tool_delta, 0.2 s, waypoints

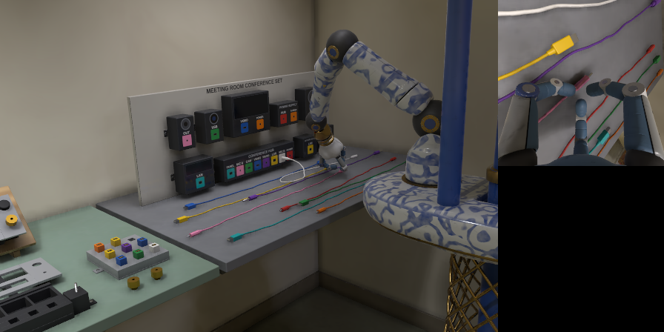R 321 501 1774, 41 80 43, 91 -30 -29, 19, tips 0 -18 132, 15 9 133, -15 9 132. Base. Camera 526, -1 26 97, 100 5 0

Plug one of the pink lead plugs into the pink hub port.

R500499505500500500501t500500500i500500500m500500501 B500500500
